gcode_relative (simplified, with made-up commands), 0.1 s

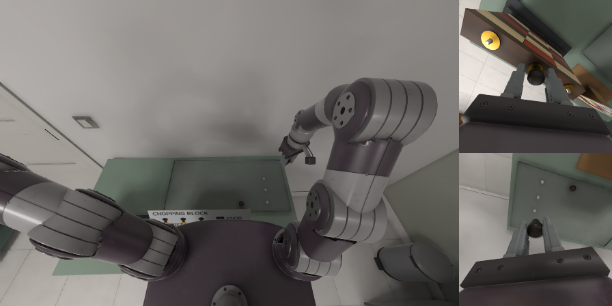R 387 -237 370, 0 0 -100, -44 90 0, 28. L 192 586 297, -2 -2 -100, 45 -89 1, 39. Base. Head 0 54. Camera 14 2 947, 58 0 -81, 0 -100 0

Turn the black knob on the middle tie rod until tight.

T1 G91 G1 X0.0 Y0.0 Z0.0 A0.0 B0.0 C0.0 S0.0
T2 G91 G1 X0.0 Y-0.4 Z0.2 A-0.1 B0.0 C-6.1 S38.5
